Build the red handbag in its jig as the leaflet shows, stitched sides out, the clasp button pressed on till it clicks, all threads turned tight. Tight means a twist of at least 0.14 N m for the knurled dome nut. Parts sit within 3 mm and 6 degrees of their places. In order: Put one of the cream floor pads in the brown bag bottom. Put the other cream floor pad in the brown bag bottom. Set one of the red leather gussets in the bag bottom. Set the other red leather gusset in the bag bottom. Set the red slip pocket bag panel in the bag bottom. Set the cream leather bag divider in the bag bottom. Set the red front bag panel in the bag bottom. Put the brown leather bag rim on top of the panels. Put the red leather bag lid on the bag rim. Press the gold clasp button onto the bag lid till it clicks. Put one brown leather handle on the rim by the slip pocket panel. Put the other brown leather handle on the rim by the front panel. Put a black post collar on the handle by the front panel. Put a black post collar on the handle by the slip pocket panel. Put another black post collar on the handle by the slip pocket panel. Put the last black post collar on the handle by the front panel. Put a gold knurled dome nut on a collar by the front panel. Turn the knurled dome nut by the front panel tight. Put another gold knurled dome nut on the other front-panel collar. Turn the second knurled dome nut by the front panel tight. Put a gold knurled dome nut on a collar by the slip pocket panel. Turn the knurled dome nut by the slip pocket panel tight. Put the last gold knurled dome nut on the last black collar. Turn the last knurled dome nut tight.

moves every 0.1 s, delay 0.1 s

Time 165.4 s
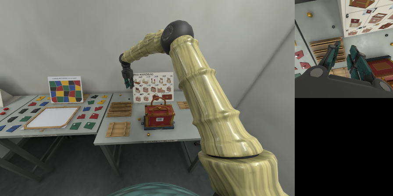C536 R456608450507600499595493471030e520518361

R477520534500479500500e472556518
R484533525500484500500e476551513
R491543514501491500500e485539509
R498550506501496500500e495528507
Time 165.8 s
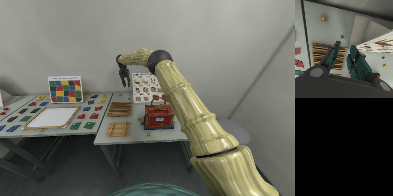C536 R448616462508600499600492497030e512537366

R502552501e501523506
R503551500501500500500e501521505
R503546499e501520505
R502537499e501517504
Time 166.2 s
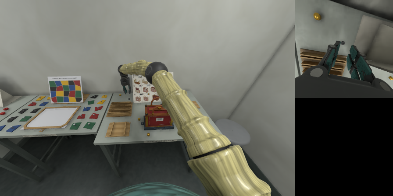C536 R448641464508600499600492500030e510551370

R502524500
R501514500
hold
hold
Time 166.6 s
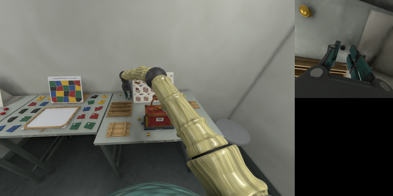C536 R449651464508600499600492500030e510555371

R500499500
hold
R500501500
R499507499
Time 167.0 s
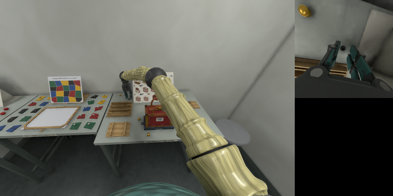C536 R449650464508600500600492500030e510555371

R498513499500500499500
R499513500
R500509500
R500504499
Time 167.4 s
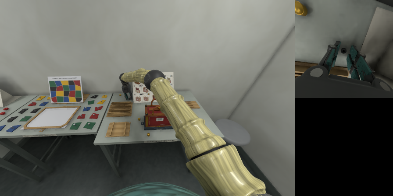C536 R448655464509600500600491500030e509558371

hold
hold
hold
R500501500500500500470
hold
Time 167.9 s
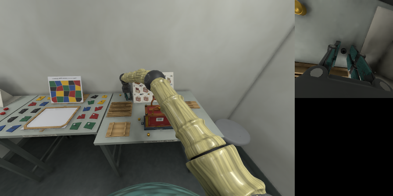C536 R448656464508600500600492500030e509559371

hold
hold
R500497499
R499492499
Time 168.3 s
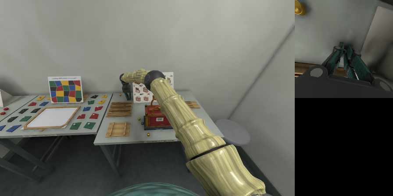C536 R448656464508600500600492500011e509559371

R499488500
R499488500
R499492500
hold
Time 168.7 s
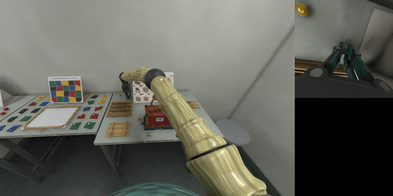C536 R448652464508600500600492500011e509556371

hold
R500499500
hold
hold
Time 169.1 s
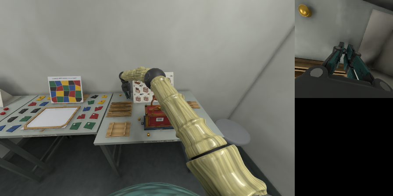C536 R448651464508600500600492500011e509556371

R499490499500499500500
R498477499
R497462500500498500500
R497453500500497500500
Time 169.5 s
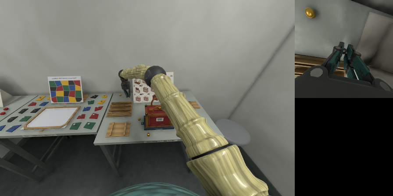C536 R447642464508600500600492502011e509550370

R496447500500496500500e502477496
R497445499499496500500e503478494
R503447495499496500500e507472494
R511451490499496500500e516463493
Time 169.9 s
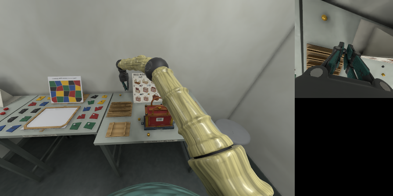C536 R447619463508600500599492508011e511538367

R524461483499496500500e531454492
R535472476499496501500e545448490
R542483471499496501500e551451488
R545488470499496501500e552457487
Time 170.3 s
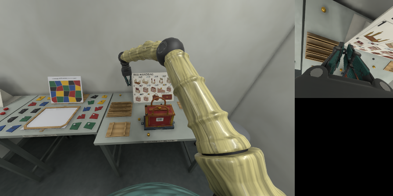C536 R458607455507600501599493513011e522522364

R545492469499496501500e551463485
R546492469499497501500e550467484
R546492469498497501500e549472483
R546491469498497501500e548475482
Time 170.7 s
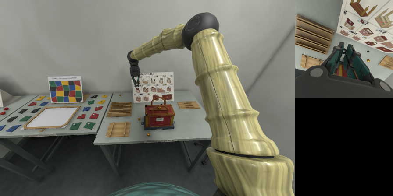C536 R478602442506600501598494518011e545504357

R546493470499496500500e547478481
R546493470499496500500e547480479
R545492469499497501500e547482478
R546492469499497500500e547485476
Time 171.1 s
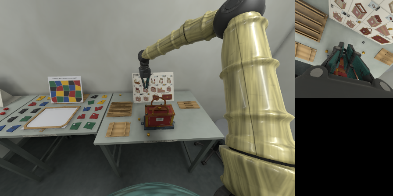C536 R500599427504600501597496525011e571492345

R546493469499496500500
R545493470499496500500
R546492470499497501500
R546492469499497501500e549495471
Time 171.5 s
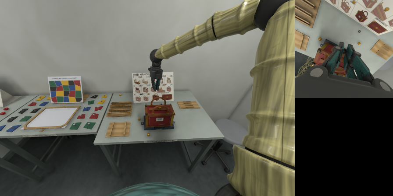C536 R517595416503600501596497529011e586488336

R546493469499496500500e549499470
R545496470499496500500e546501470
R541506473499496500500e541505475
R535517477499496500500e533509483
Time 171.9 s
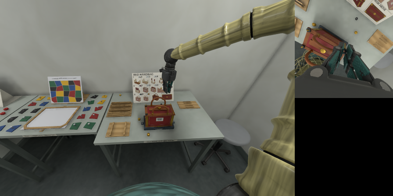C536 R536593403501600501594499535011e608487323

R523530485499496499500e520512496
R511535492499497499500
R503528498
R500516499500499500500
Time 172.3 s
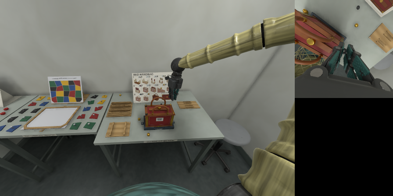C536 R545607397501600500592499540011e617491320

R500505499
R501501499
hold
R499500500
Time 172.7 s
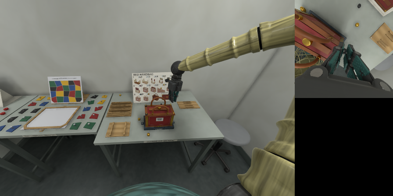C536 R545608397501600500592499540011e617492321

hold
hold
hold
R499499500
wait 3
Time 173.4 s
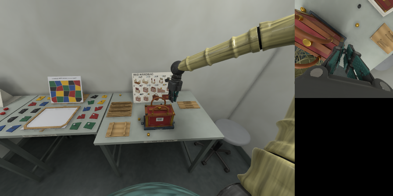C536 R545608397501600500592499540011e617492321

R497507497
R494513495
R495514496500500501500
R497511498e502506506
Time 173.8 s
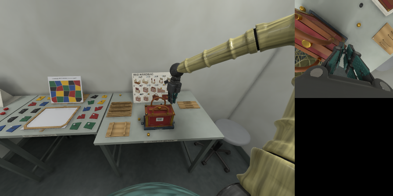C536 R544612396501600500592499540011e616492323

R499508499e502505505
R500507500e499503503
R500508499e498503503
R499508499e498503504
